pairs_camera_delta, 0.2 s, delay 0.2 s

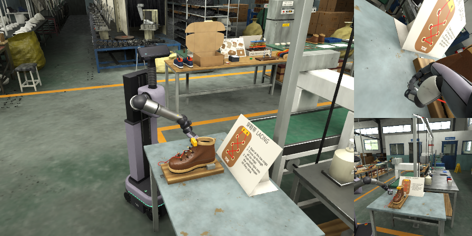R 119 191 1706, 1 90 44, 80 26 -55, 0, tips 15 33 90, 16 44 92, 6 37 57, -8 35 51. Base. Camera 968, -1 -90 -44

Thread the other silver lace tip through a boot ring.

position x=-3 y=+42 z=+10 rotation rx=-0.1 ry=-0.1 rz=-0.1 thumb thumb_x=+1 thumb_y=+2 thumb_z=-1 index index_x=+1 index_y=-3 index_z=-2 middle middle_x=+0 middle_y=+0 middle_z=+0 ring ring_x=+0 ring_y=+0 ring_z=+0 | base forward=+0 left=+0 turn_left=+0.0
